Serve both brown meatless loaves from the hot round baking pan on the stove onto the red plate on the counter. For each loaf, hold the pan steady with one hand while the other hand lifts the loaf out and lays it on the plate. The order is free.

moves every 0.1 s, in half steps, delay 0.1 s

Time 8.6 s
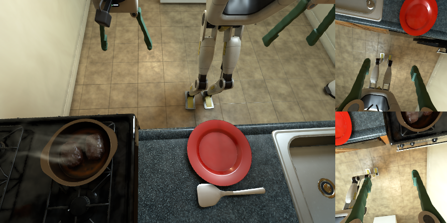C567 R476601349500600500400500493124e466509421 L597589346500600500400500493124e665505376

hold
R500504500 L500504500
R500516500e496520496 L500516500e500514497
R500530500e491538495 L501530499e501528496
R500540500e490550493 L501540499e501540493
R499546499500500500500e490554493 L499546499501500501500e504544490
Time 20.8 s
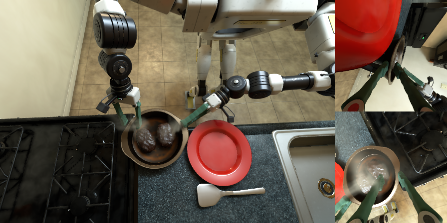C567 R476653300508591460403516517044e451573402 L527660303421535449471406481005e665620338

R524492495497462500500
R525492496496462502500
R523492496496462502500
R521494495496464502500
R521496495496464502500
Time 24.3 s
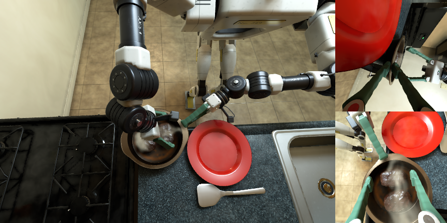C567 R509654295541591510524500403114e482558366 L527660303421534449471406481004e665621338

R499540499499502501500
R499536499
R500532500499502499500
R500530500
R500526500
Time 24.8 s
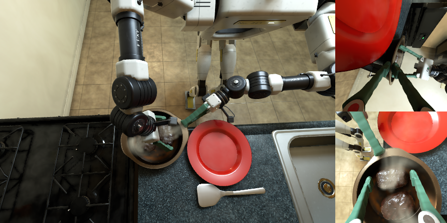C567 R509664294541591509522500403114e480562364 L527660303421534449471406481004e665621338

R500520500
R500516500
R500510500
hold
hold
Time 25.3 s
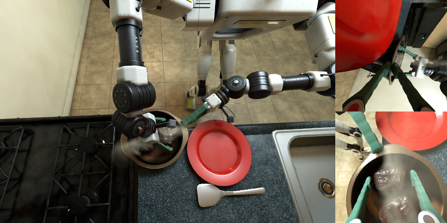C567 R509667294541591509522500403114e479564363 L527660303421534449471406481004e665621338

R500500500500500500460
hold
hold
hold
hold
hold
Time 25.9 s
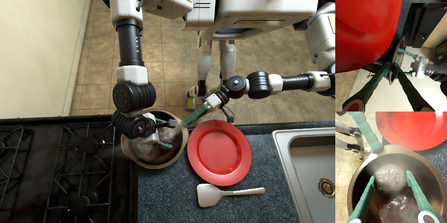C567 R509667294541591510522500403080e479564363 L527660303421534449471406481004e665621338

hold
hold
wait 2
R500496500
R501486501
R501470501
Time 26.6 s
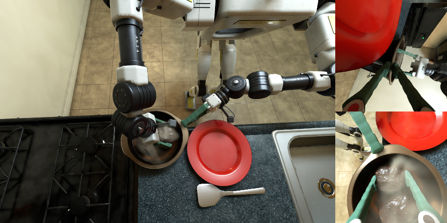C567 R509666294541591509522500403078e479563364 L526659303421534449471406481004e665620338

R500456500
R500446500
R503440497
R510444490
R519458480
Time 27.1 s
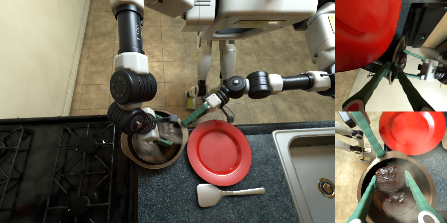C567 R510654294541591509522499403078e482557366 L526659303421534449471406481004e665621338

R521478481
R511492488
R503498497500500500500
hold
hold
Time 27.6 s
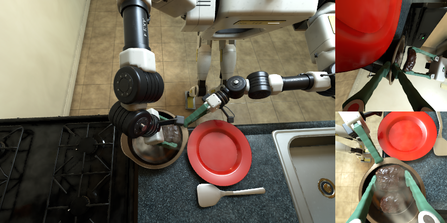C567 R513650291541591510522500403078e485557364 L527660303421534449471406481004e665621338

R525498482500504500500
R553496464499510499500
R579496454499518499500
R595496452500524497500
R603498457500526497500
